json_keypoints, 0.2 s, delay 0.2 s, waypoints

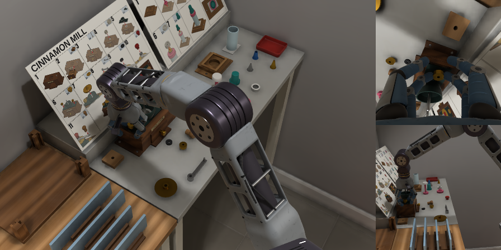R 919 -162 91, 7 -19 -98, 93 38 0, 35, tips 18 -25 147, 18 25 147, -18 17 145, -18 -18 145. Camera 252 534 1194, 36 -55 -75, -83 -55 1
{"arm": {"points": [910.3, -139.4, 208.6, 893.7, -172.6, 91.2, 944.5, -152.0, 91.0], "thumb": [18.1, -25.4, 146.7], "index": [18.4, 25.4, 146.8], "middle": [-18.4, 17.4, 145.5], "ring": [-18.4, -17.8, 145.4]}}

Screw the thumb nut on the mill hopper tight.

{"arm": {"points": [948.1, -143.0, 208.5, 911.1, -149.4, 91.2, 958.2, -178.6, 91.0], "thumb": [18.1, -25.3, 146.6], "index": [18.4, 25.5, 146.7], "middle": [-18.4, 0.7, 138.5], "ring": [-18.4, -1.1, 138.5]}}
